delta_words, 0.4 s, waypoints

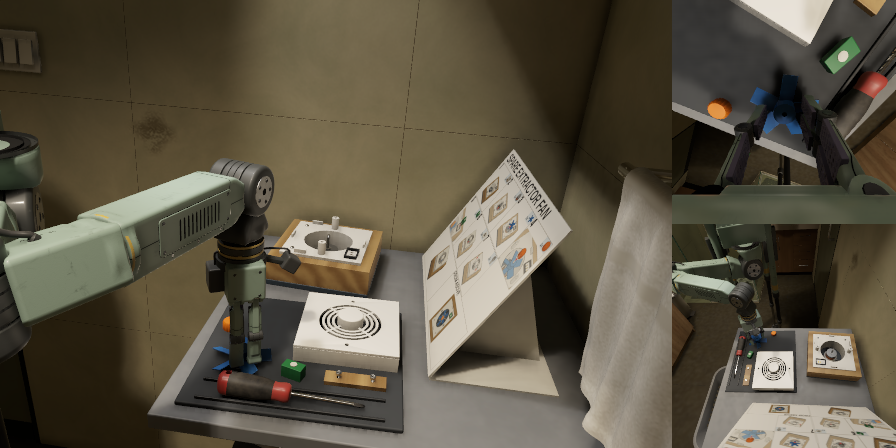R -110 482 670, 0 100 0, 36 0 -93, 44. Base. Camera 522, 3 39 92, 100 -7 0

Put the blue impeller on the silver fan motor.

R right 0 tipaway 0 close 29 B500500500
